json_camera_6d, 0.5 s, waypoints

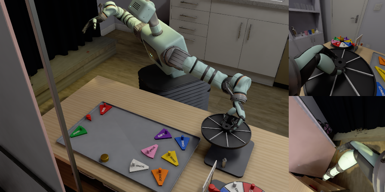R -355 -424 1724, -26 86 -45, -83 4 55, 81, tips 13 -10 103, 18 89 104, 3 90 105. L 339 126 1100, -63 76 13, -48 -52 71, 19, tips 13 -17 104, 13 -60 106, 6 -38 53. Base. Camera 881, -2 -81 -59
{"right": {"position": [-0.355, -0.424, 1.724], "rotation": [-0.490, -0.517, -0.702, -0.832, 0.039, 0.553], "gripper": 0.081, "thumb": [0.013, -0.010, 0.103], "index": [0.018, 0.089, 0.104], "middle": [0.003, 0.090, 0.105]}, "left": {"position": [0.339, 0.126, 1.100], "rotation": [-0.612, -0.386, -0.691, -0.477, -0.517, 0.711], "gripper": 0.019, "thumb": [0.013, -0.017, 0.104], "index": [0.013, -0.060, 0.106], "middle": [0.006, -0.038, 0.053]}, "base": [0.000, 0.000, 0.000]}

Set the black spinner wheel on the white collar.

{"right": {"position": [-0.355, -0.424, 1.725], "rotation": [-0.491, -0.517, -0.701, -0.832, 0.040, 0.553], "gripper": 0.081, "thumb": [0.013, -0.010, 0.103], "index": [0.018, 0.089, 0.104], "middle": [0.003, 0.090, 0.105]}, "left": {"position": [0.377, 0.139, 1.099], "rotation": [-0.613, -0.378, -0.694, -0.492, -0.505, 0.709], "gripper": 0.004, "thumb": [0.015, -0.032, 0.101], "index": [0.014, -0.046, 0.102], "middle": [0.006, -0.037, 0.053]}, "base": [0.000, 0.000, 0.000]}
